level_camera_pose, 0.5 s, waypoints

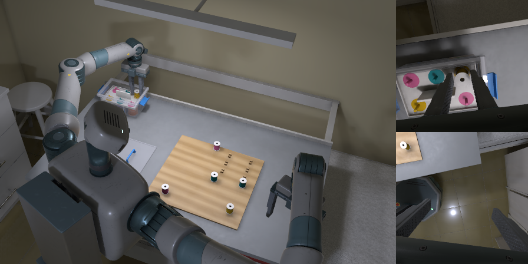R 321 1068 728, 0 100 0, 77 0 -64, 128. L -246 1342 1683, 0 100 0, 94 0 -34, 36. Base. Camera 1431, 3 69 72, 100 -4 0
R580767432500600500577500436128 L438835671500600500594500466036 B500500500

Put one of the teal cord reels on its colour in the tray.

L442823667500600500594500466046
